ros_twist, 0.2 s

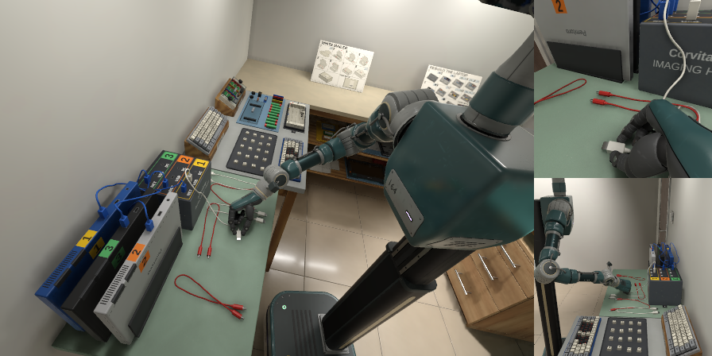R 401 -149 14, 1 63 -78, 100 -2 0, 3, tips 16 34 125, 16 60 126, 6 43 74, -10 40 66, -21 39 59. Base. Camera 440 328 716, -14 -72 -68, -99 4 16

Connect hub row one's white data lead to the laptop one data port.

twist: {linear: {x: 0.002, y: 0.000, z: 0.004}, angular: {x: 0.00, y: 0.00, z: 0.00}}
gripper: {position: 0.000}
thumb: {thumb_x: 0.000, thumb_y: 0.000, thumb_z: 0.000}
index: {index_x: 0.000, index_y: 0.000, index_z: 0.000}
middle: {middle_x: 0.000, middle_y: 0.000, middle_z: -0.005}
ring: {ring_x: 0.000, ring_y: 0.000, ring_z: -0.005}
little: {little_x: 0.000, little_y: 0.000, little_z: -0.005}
cmd_vel: {linear: {x: 0.000, y: 0.000}, angular: {z: 0.00}}
